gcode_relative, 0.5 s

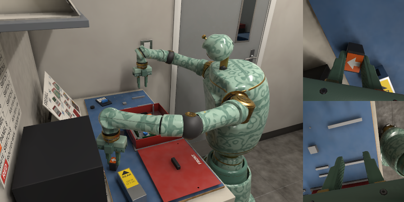R 532 -232 128, 0 -1 -100, -94 -35 0, 35. L 640 373 54, 0 -1 -100, -98 20 0, 27. Base. Camera 503 1087 703, -2 -89 -46, -100 2 1

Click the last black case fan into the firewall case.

T1 G91 G1 X-0.1 Y0.1 Z0.6
T2 G91 G1 X-43.1 Y-45.6 Z44.8 A0.1 B0.2 C7.0 S0.0
